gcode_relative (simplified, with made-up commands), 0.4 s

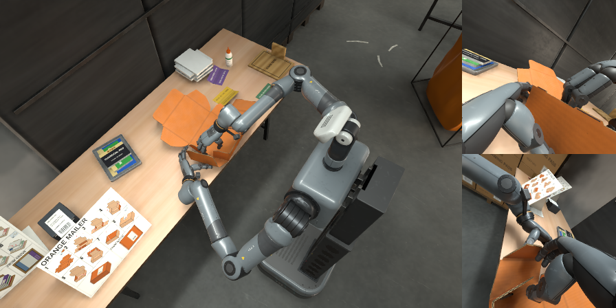R 547 59 1031, 2 -5 -100, 56 83 -4, 49, tips 17 15 124, 27 81 125, 6 79 125, -15 79 121. L 598 106 974, -1 -92 -40, -100 4 -8, 96, tips 17 30 113, 31 -121 114, 6 -122 115, -20 -122 111. Base. Camera 10 598 2237, 32 -40 -86, -82 -57 -4

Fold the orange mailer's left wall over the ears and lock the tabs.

T1 G91 G1 X13.7 Y13.5 Z4.3 A-0.1 B-3.5 C15.8 S55.9
T1 M100 (thumb) -0.1 -2.7 0.0
T1 M100 (index) 0.2 2.4 0.0
T1 M100 (middle) 0.0 2.5 0.0
T1 M100 (ring) -0.3 2.6 0.0
T2 M100 (thumb) -0.5 2.1 -1.6
